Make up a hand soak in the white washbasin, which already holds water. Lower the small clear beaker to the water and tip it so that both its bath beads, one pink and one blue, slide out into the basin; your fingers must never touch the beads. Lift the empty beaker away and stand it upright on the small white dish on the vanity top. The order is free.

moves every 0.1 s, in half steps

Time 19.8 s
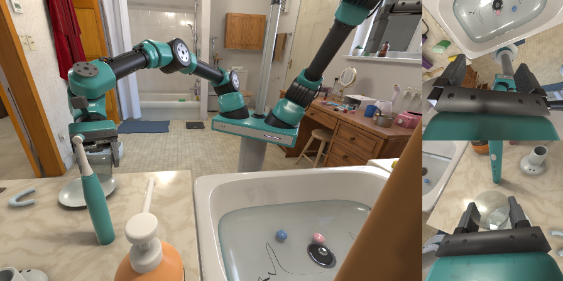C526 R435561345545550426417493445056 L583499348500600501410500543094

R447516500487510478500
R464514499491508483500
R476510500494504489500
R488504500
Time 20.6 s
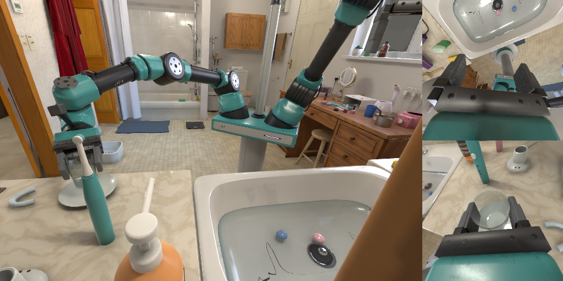C526 R426564345547538420414500450056 L583498348500600501410500543094

R502512502500502500500
R500520502
R498522502
R500524502498500500500
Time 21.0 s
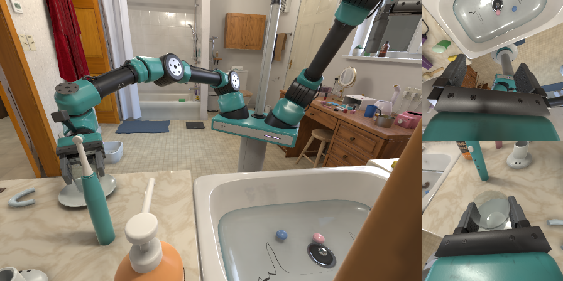C526 R426568345546538420413500450056 L583499348500600501410500543094

R500522502
R500516500
hold
R500502500
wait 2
R500502500500500500538
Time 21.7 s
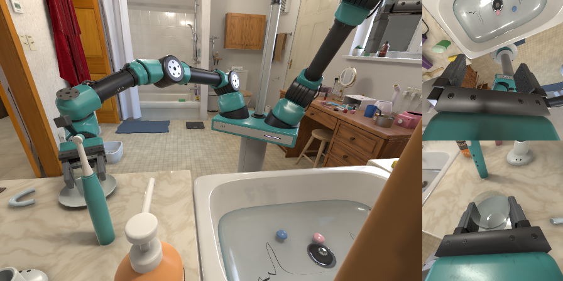C526 R426571345546537419413500451056 L583498348500600501410500543094

hold
hold
hold
hold
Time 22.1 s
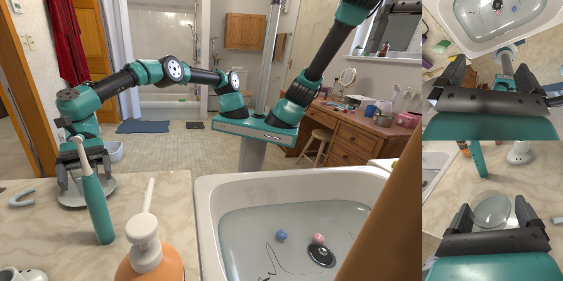C526 R426571345546537419413500451085 L583499348500600501410500543094

hold
hold
hold
R498498502
R495494509
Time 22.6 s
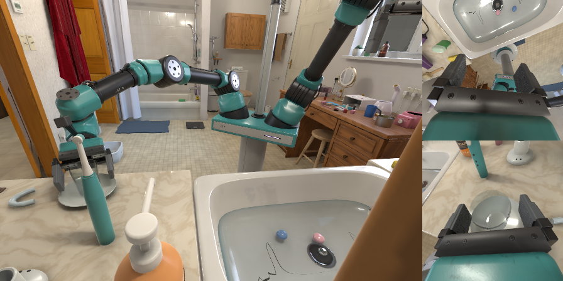C526 R426571345546537419413500451094 L583499348500600501410500543094

R489488520
R482480529
R477470538
R475458546
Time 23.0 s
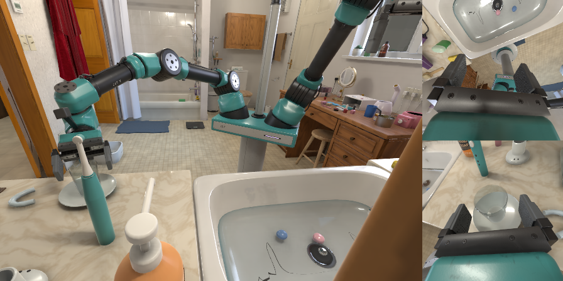C526 R423566351546537419413500451094 L583499348500600501410500543094

R471448549
R471440549
R476438544
R479440537
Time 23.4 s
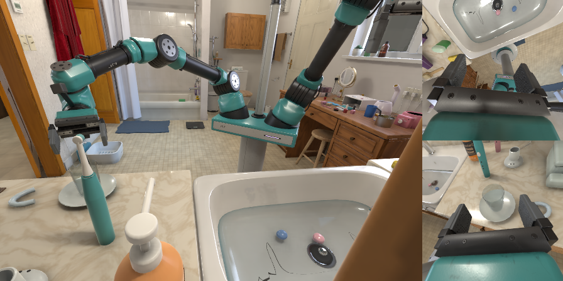C526 R417554362546537419413500451094 L583498348500600501410500543094

R482450531
R487466520
R494484511
R499494504
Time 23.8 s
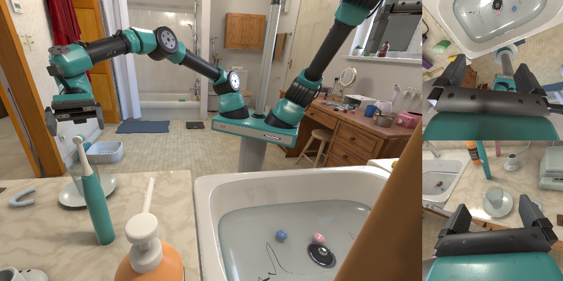C526 R414546367546537419413500451094 L583499348500600501410500543094

hold
hold
hold
hold
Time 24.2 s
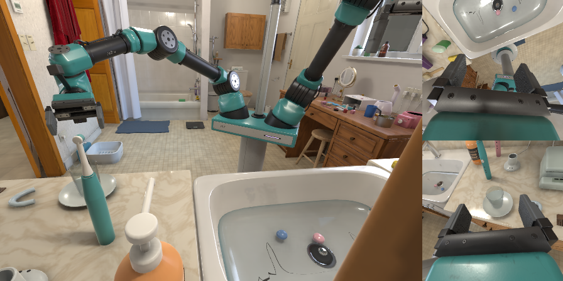C526 R414546367546537419413500451094 L583499348500600501410500543094

hold
hold
hold
hold
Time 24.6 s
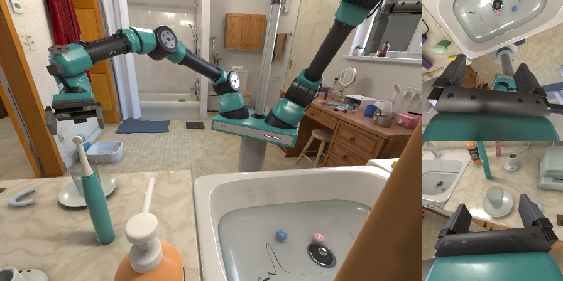C526 R414546367546537419413500451094 L583499348500600501410500543094

done
